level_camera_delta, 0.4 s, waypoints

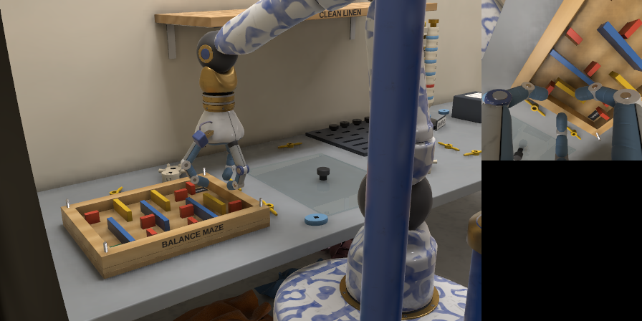R -49 357 931, -2 100 -1, -65 0 76, 45, tips 0 -31 133, 27 15 133, -26 15 133. Base. Camera 433, -1 32 95, 100 3 0

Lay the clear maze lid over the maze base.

R609508600501511499499t500500500i500500500m500500500
